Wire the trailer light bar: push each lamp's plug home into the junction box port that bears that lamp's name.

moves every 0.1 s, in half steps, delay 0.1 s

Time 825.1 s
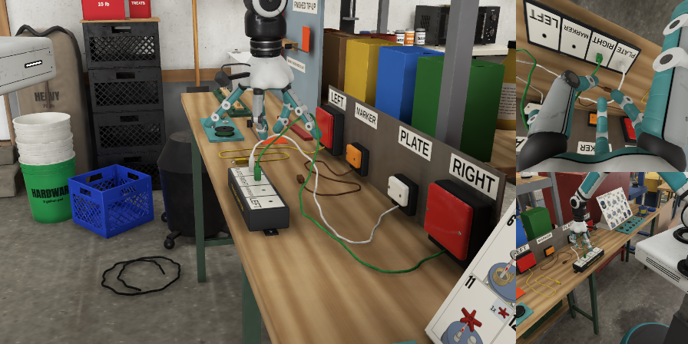C519 R507566504502600507549493587029t500478647i612464630m514518647r487518647l388463630e433438475

R553500552495588506500
R553514552493586505500l499500499
R550530549495582503500l499500499
R538548539497564500500
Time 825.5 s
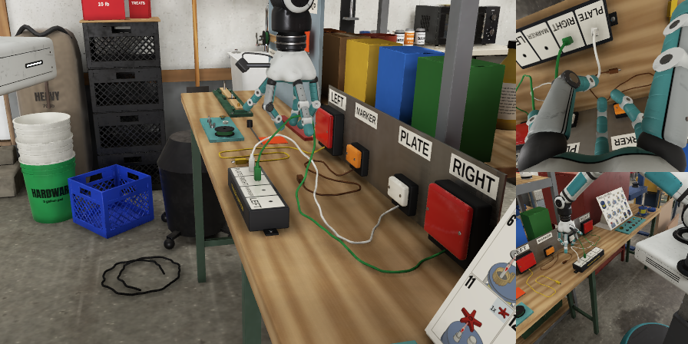C519 R519568516500600502592500539029t500478647i612464630m514518647r487518647l387463629e440453482

R525560523498542499500
R509564510498522499500
R500562503500508500500l500500501
R498558499501502498500
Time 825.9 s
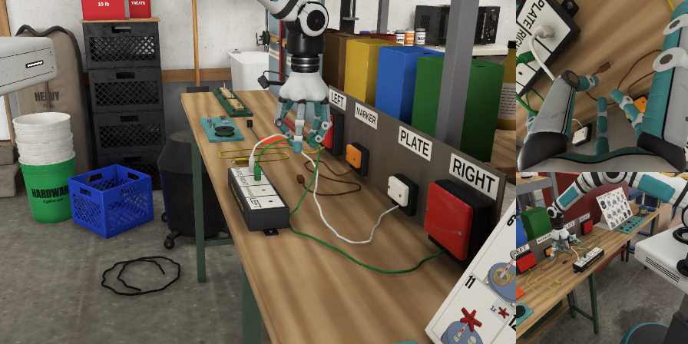C519 R524582521499600499599501512029t500478647i612464630m514518647r487518647l387463628e445466486

R500552497
R497532497
R496512499
hold
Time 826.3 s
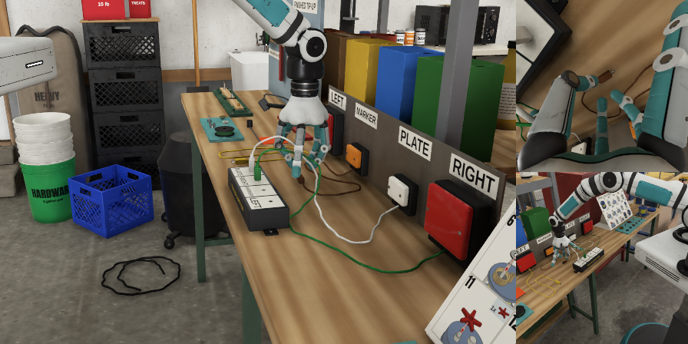C519 R524591521500600500599500512029t500478647i612464630m514518647r487518647l388464630e447471486

hold
hold
R498516496500502500500
R497534495
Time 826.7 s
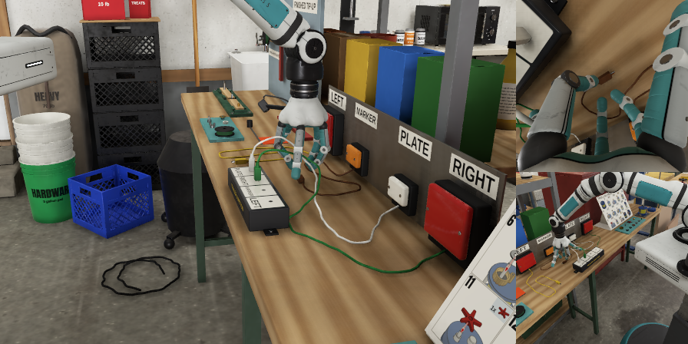C519 R524593521500600500599500511029t500478647i612464630m514518647r487518647l388464630e447472487

R498540496500502500500
R498532499
R497518497
hold
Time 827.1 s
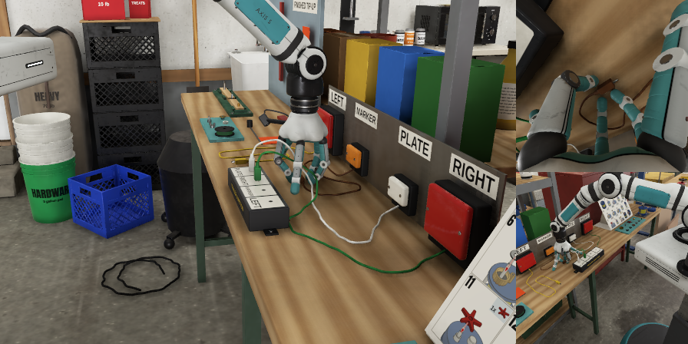C519 R524600521500600500599500510028t500478647i612464630m513518647r487518647l388464630e448477487

hold
Rt500503500m498497500r502497500
Rt500505500m497496500r503496500
Rt500505500r503496500
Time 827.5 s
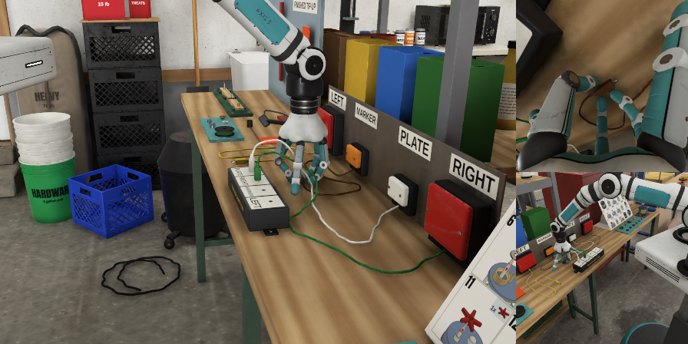C519 R524600521500600500599500510024t500480647i612464630m512516647r488516647l388464630e448477487

Rt500505500m497496500r503496500
Rt500505500m497496500r503496500
Rt500505500m497496500r503496500
Rt500505500m496496500r503496500
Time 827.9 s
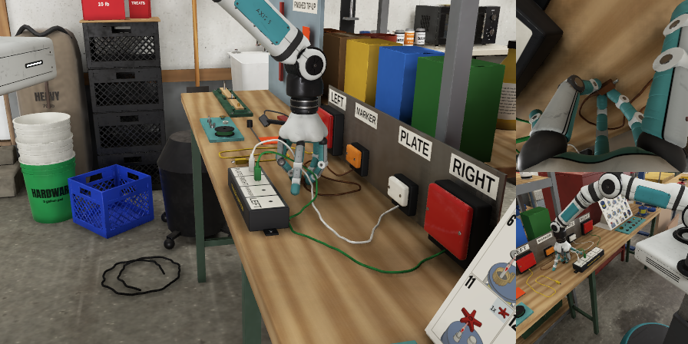C519 R524600521500600500599500510014t500486647i612464630m509512647r491512647l388464630e448477487

Rt500500499m499500500
Rt500507496i499500500m496494496r504494496l500500499
Rt500514492i497501503m492490493r507490493l503501502
Rt500518490i494502505m491487491r509487491l506502505
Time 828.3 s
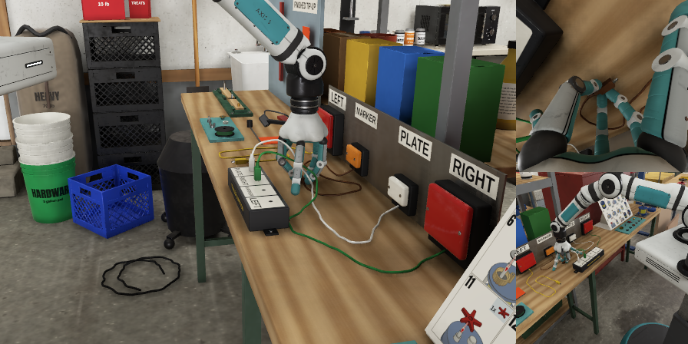C519 R524600521500600500599500510010t500487647i610464632m508511646r493510647l391465633e448477487

Ri494502505m491488492l506502505
Ri494502505r508488492l504501503
Ri494502505l502501502
Ri495502504l501500501
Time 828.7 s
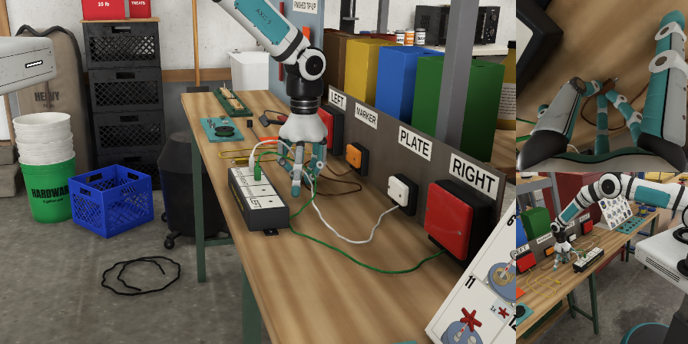C519 R524600521500600500599500510009t500488646i603466638m508511646r493510646l400467640e448477487

hold
hold
R496468499
R496434499
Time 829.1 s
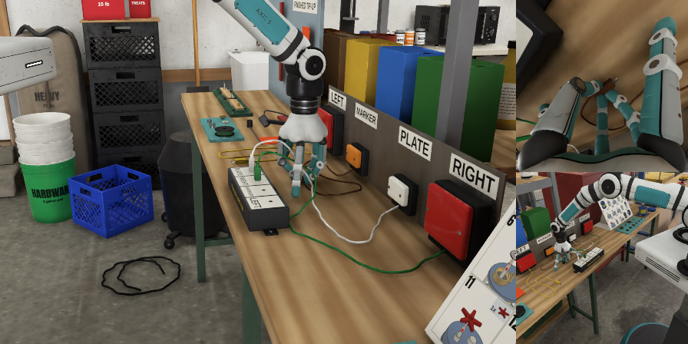C519 R524598521500600500599500510009t500488646i600468640m508511647r493510647l400468640e448475487

R498408499t500515492m492489493r507489493l500500499
R497404495500496500500t500512494m494491495r506491495
R494404482501484498500
R494410466500466497500
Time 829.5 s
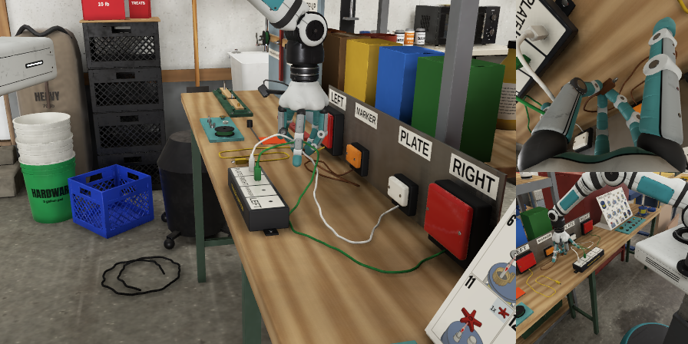C519 R523578519501600500599499516009t500488647i600468640m508511647r493511647l404469643e444460484

R491432445500444497500
R489458429498426496500t500513492m493490493r507489493
R489480423498418493500t500515491m492489492r507488492
R489492423498416493500t500516490m491488491r508487491
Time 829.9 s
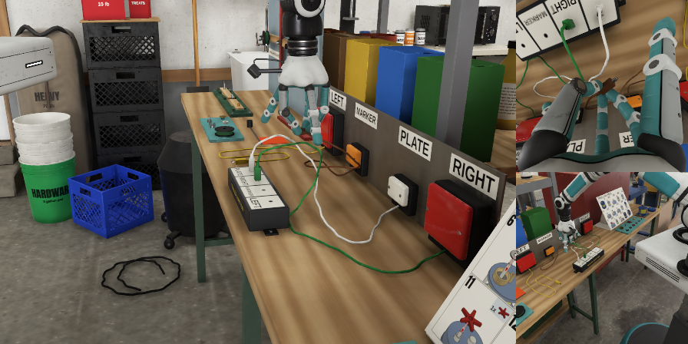C519 R522568505505600501578496563009t500488647i600468640m508511647r493511647l405469643e440447476

R487504422495416493500
R487514424495418493500
R490532434495428493500
R492550447495442493500
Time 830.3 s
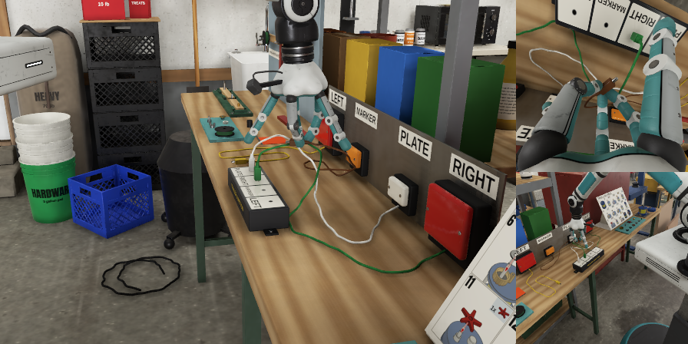C519 R521572489509600502528495596009t500488647i600468640m508511647r493511647l405469643e439444469

R491560467497462497500
R496560483498482499500
R498558493498494499500t500514492m493490493r507489493l496499497
R497550497t500512493m494491494r505491494
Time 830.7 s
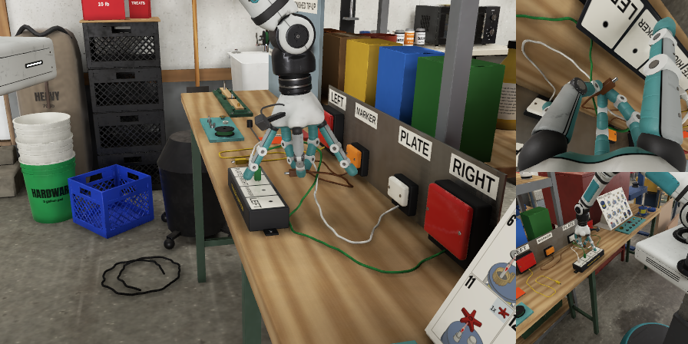C519 R520585485510600502510497599009t500488647i600468640m508511647r493511647l405469643e444450468

R496528499
hold
hold
hold
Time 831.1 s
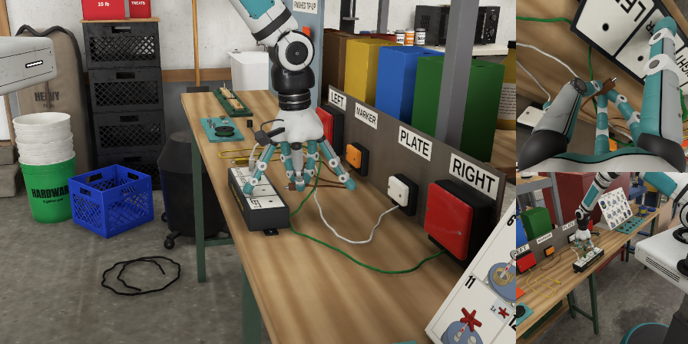C519 R520589485509600502510497599009t500488647i600468640m508511647r493511647l406469644e445452468

hold
hold
R498500499
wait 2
Ri506498495m493491494r498503500l497499498
Ri508497494
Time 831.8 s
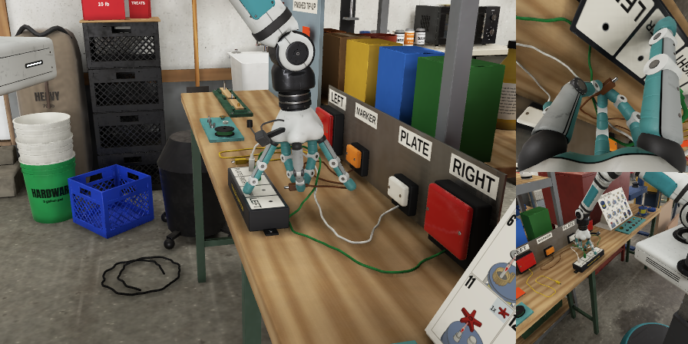C519 R520589485509600502510497599009t500488647i600468640m508511647r493511647l406469644e445453468

Ri506498496m494490494r497503500
Rr497503500
Rt500510494i505498495m495487493r497503500
Rr498503500
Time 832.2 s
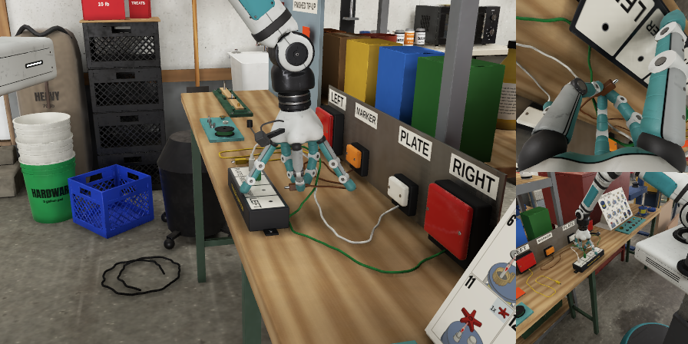C519 R520590485510600502510497599013t500490646i606466636m507513648r490515647l406470644e445453468

Rt500509495i501500499
Ri498501502
hold
hold
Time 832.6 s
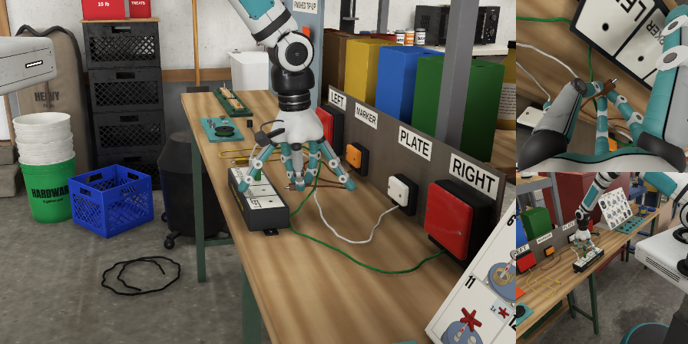C519 R520589485510599502510497599014t500490646i607465634m507513648r488517647l406470644e445453468

R488500490502500491500
R480504483503500484500
R480508486i501500500
R484516492i498499501
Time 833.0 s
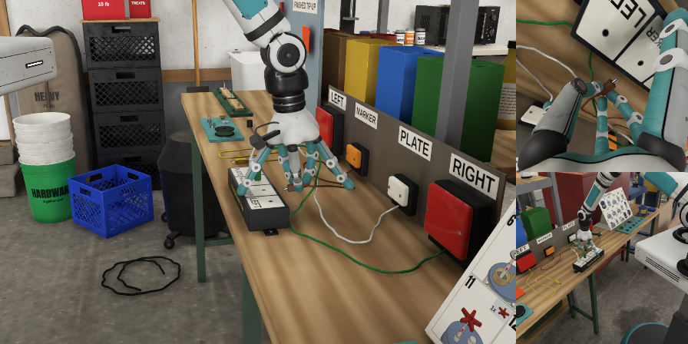C519 R518589483515599503510495599014t500490646i608466634m507513648r488517647l406470644e444450467

R493510496i497498502
R493498496500500500500i500497500
R491494498500500503500i501497498
R490490497499500507500i504497496m496486493
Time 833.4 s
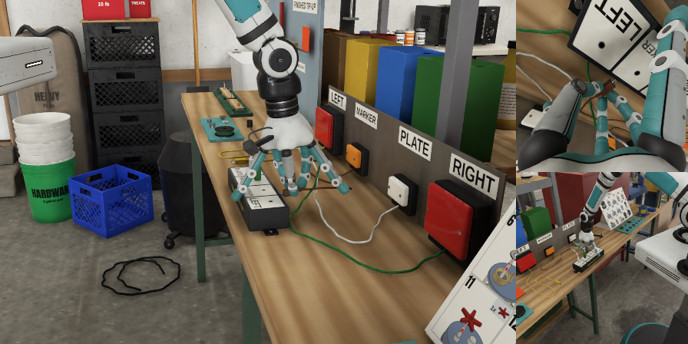C519 R516591482515599503510495599014t500490646i607464634m506513648r488517647l406470644e444450467

R488486495498498509500
R490484497498498509500
R488484498498500512500
R487488497498500512500
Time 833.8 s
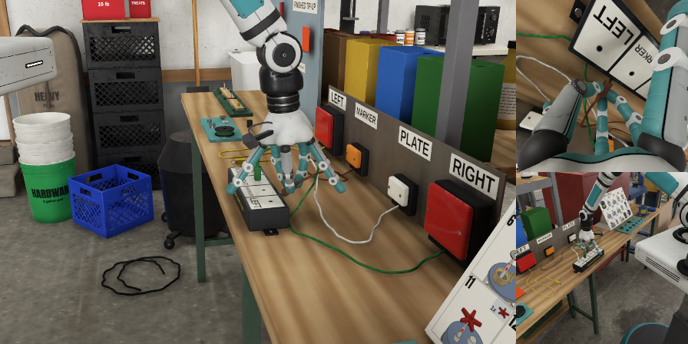C519 R514589482508600502510497599014t500490646i611462630m506513648r488518647l406470644e443449467

R485492496498500512500
R485492496498500509500
R491490498498500506500
R496486499
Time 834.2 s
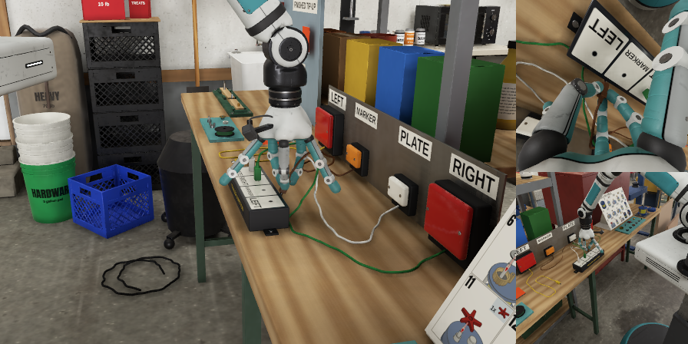C519 R511587481501600500510500599014t500490646i611462630m506513648r488518647l406470644e443449467

R498478499
R496474499
R486480501
R478490505
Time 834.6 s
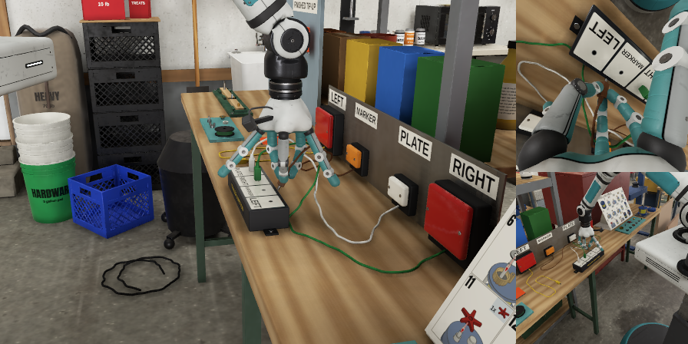C519 R511583482500600500510500599014t500490646i611461630m507513648r488518647l406469644e441446467

R474496507
R471500507
R475500505
R483502504
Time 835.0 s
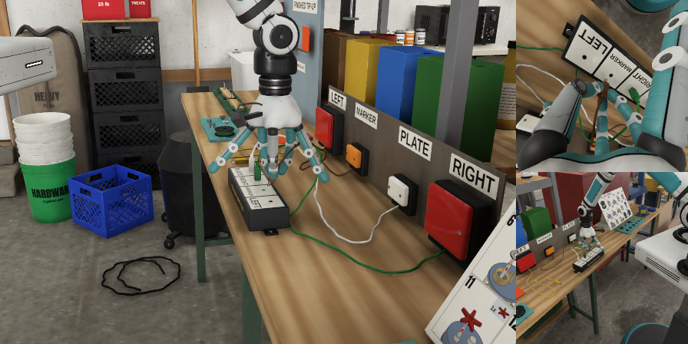C519 R506583483500600500510500599014t500490646i611461630m507513648r488518647l406469644e439443468

R489502501
hold
hold
R501502498i499503502
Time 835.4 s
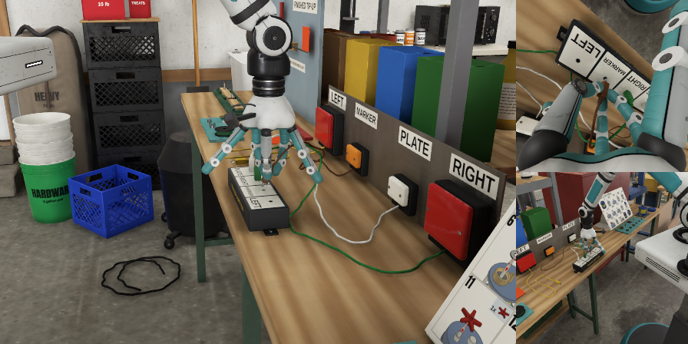C519 R504583484500600500510500599014t500490646i611461630m507513648r488518647l406469644e439443468

R504506498
R503506500
R500504500
R497506500501500498500
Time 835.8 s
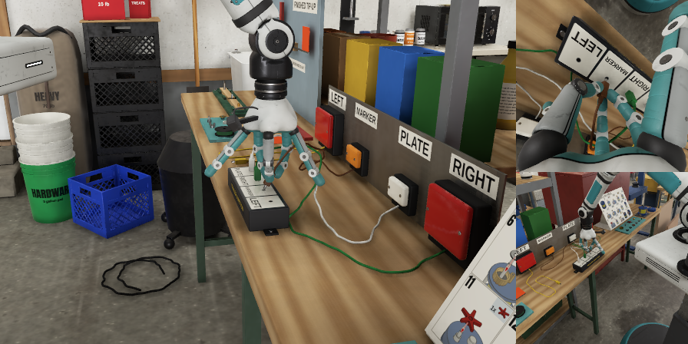C519 R505585484500600500510500599014t500490646i611464631m507513648r488518647l405469644e440445468

R496506499
R493502496
R488500495
R487498494
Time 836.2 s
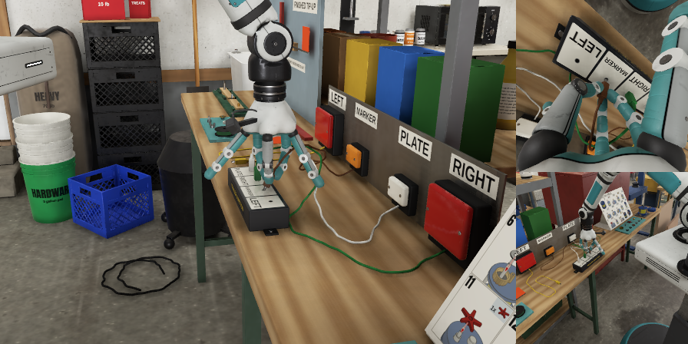C519 R504586484500600500510500599014t500491645i611464631m506513648r488518647l405469643e440445468

R487500494
R487500494
R488500495
R491500495
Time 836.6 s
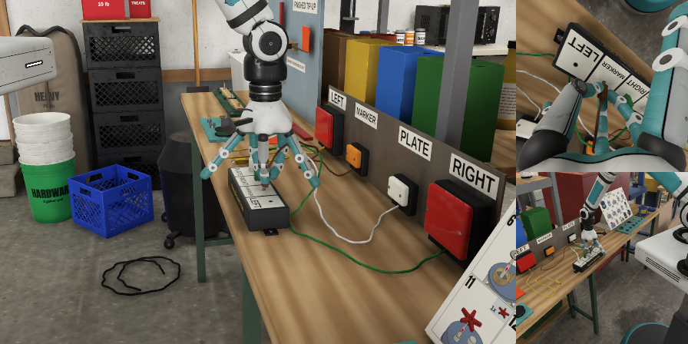C519 R502585483501600500510500599014t500491645i611464631m506514648r488518647l405469643e439443468

hold
hold
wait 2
Rt500498501i502499498m501496499r502496499l482494486
Rr503494499
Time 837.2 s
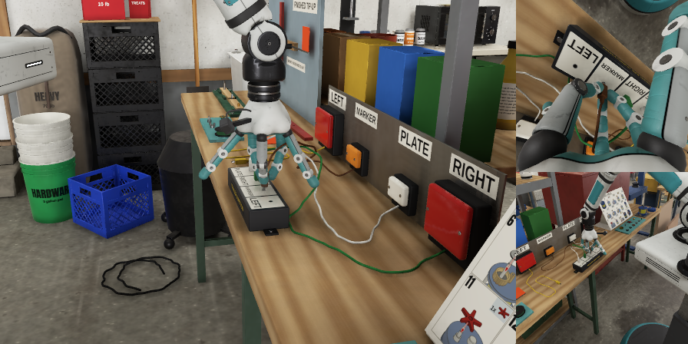C519 R502585483500600500510500599014t500491646i611464631m506514648r488518647l405469643e439443468

Rt500498501
Rr503496500
R498500499t500505497m498494497r502498498
Rt500510495i497501502m495491495r504495496l502501502
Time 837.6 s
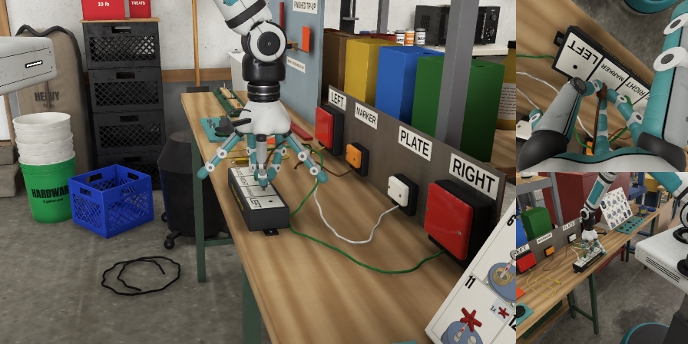C519 R502585483500600500510500599013t500487647i612464630m507512648r490513647l388464630e439443468

Rt500513493i494502505m493489494r505493495l506502505
Rt500509495i494502505m495491495r503495497l508502507
Ri494502505
Ri494502505l506502505
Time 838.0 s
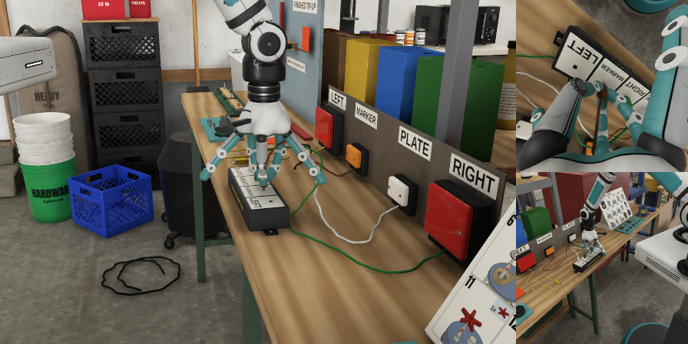C519 R502586483500600500510500599011t500488647i607465634m507512647r491513646l393465635e439444468

Ri494502504l506502504
Ri494502504
R498500499i494502504
Ri493502504l505502503
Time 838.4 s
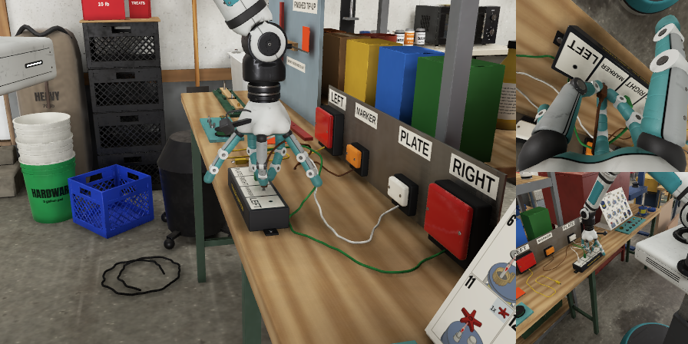C519 R502586483500600500510500599011t500488647i600468640m507512647r490513646l400467640e439444468

Rt500509495i493502504r504495497l506502504
Rt500510495m495490495l506502504
Rt500511494i496501502m494489494r505494496
Rt500512494i497501501r505493496l501501501
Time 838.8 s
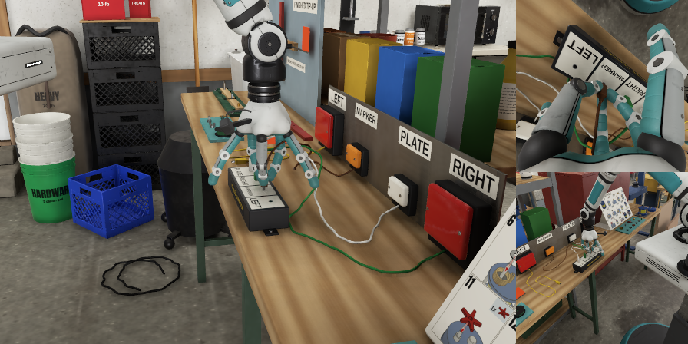C519 R502586483500600500510500599011t500488647i593470644m507512647r491513646l406469643e439444468

Ri497501501
R497502497t500518489i501500500m490484489r509488492l498499498
R496502499501500496500t500526481m486478483r513482486l497499498
R496506499501500493500i501500500l499499499
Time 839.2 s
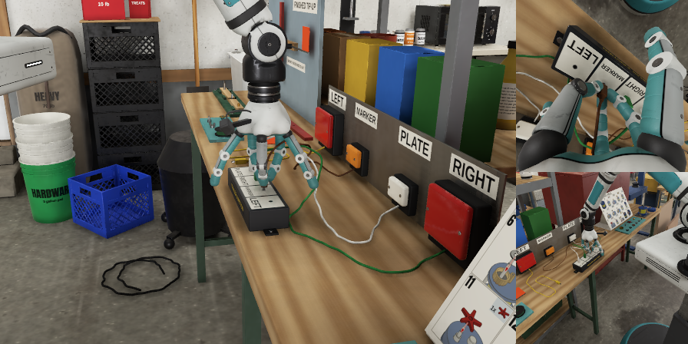C519 R502586483501600500510499599009t500489646i592470644m506511647r491512646l405469643e439443468

R496508499t500524482i499500500r512484487l502501501
R496510499500500497500
R496514499497500495500t500525482i499500500r513483487
R497516497498500496500t500525481i499501500m485476481r514483486l503501501
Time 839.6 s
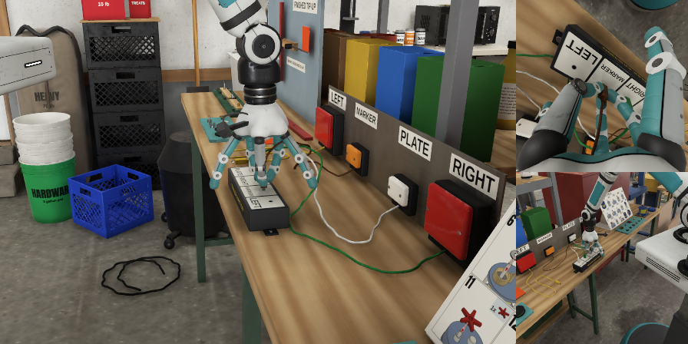C519 R502587483505600500510500600008t500491645i590470645m506512647r491510645l407470644e439443469

R498516496506500502500t500527480m484475480r515482485
R499518494508500506500m484475479l503501501
R500522497498500509500t500526480m484474479
R500522500493500505500r515483485
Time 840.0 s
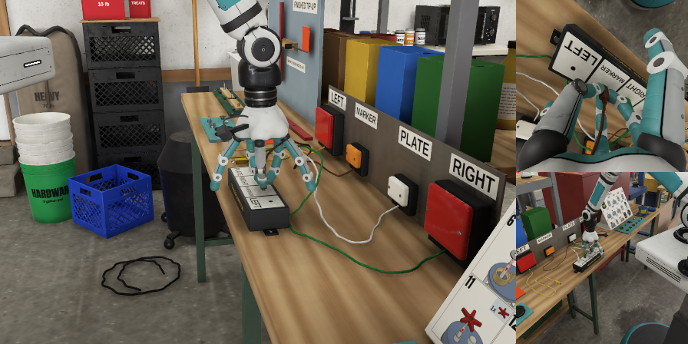C519 R502588483502600501510498599007t500492645i589471645m506513648r490509645l410471645e440445468

R497514500497500497500
R494514498501500496500
hold
hold
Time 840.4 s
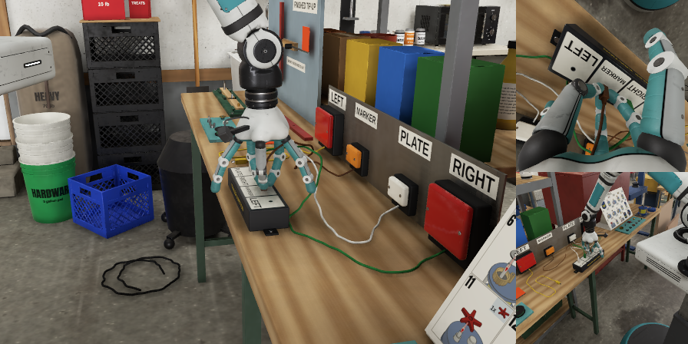C519 R502588483503600501510499600007t500492645i589471645m506513648r491508644l410471645e440445468

R497506497t500524481m485474480r514485486
R498500499t500516488i506498497m489481486r510490491l494498497
Rt500499497i513495493m499494495r503501498l484495491
R497496497t500487502i517494489m506504499r497509502l485495491
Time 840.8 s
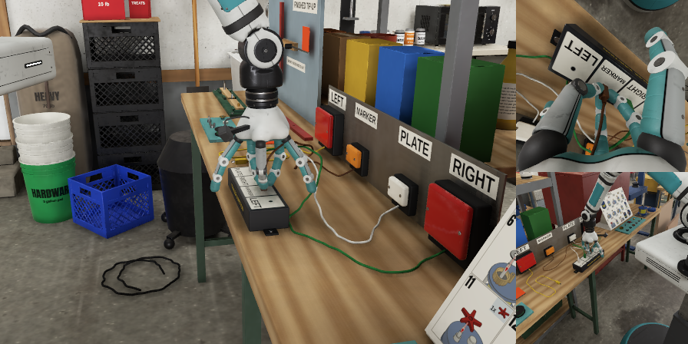C519 R502588483503600501510499600008t500491644i595469642m507513647r490509644l404469642e440445468

R497476497t500486502m507506499r496510502l486495490
R497450497t500487503i511496491m507506500r496511503l491497492
R496432499t500495501i508497493m504504500r497505501l492497493
R496428505i505499496m501501500r499501500
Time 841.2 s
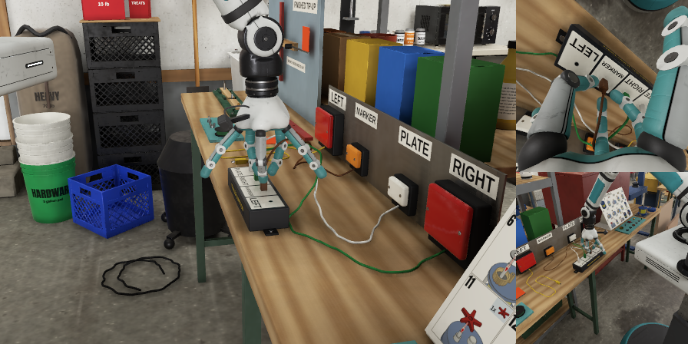C519 R502579483503600501510499600031t500476647i610464631m514519646r487519647l390464631e436439467

R494428526500496500500t500501500i503499498r500499500
R491434552500492500500
R488456584499488502500t500501500
R484482607499484502500m499500501
